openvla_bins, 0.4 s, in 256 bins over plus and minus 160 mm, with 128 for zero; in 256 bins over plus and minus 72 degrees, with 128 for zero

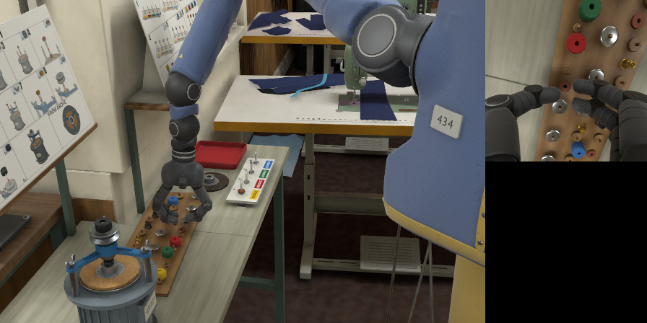R -161 157 1729, -6 93 37, -100 -5 -3, 16, tips 0 -20 159, 15 18 161, -15 19 160. Base. Camera 936, -4 -90 -44

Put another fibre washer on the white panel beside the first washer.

128 141 135 128 132 130 27 128 128 128 128 128 128 128 128 128 128 128 128
